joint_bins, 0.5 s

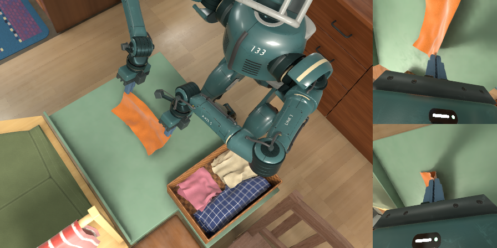R joints 109 48 -110 119 -102 72 156, 464 -184 75, 34 0 -94, -93 -11 -34, 2. L joints 100 23 -100 111 77 -80 5, 445 36 74, 34 -1 -94, -94 -9 -33, 2. Torso joints 247. Base. Camera 734 437 1212, -28 -31 -91, -79 61 4

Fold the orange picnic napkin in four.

117 138 117 163 80 124 160 0 122 126 112 159 93 129 169 0 129 128 128 128
